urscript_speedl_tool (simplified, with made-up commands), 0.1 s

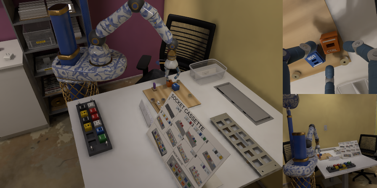R 187 878 1232, 1 100 -1, 55 0 83, 54, tips 0 -35 147, 30 17 147, -31 17 146. Base. Camera 962, -1 64 77, 100 2 0

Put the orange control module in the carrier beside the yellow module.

speedl(in_tool([0.004, -0.004, 0.072, -0.04, 0.02, -0.04]), a=5)
rq_move(158)
set_thumb([0.000, 0.000, 0.000])
set_index([0.000, 0.000, 0.000])
set_middle([0.000, 0.000, 0.000])
set_base([0.000, 0.000, 0.00])
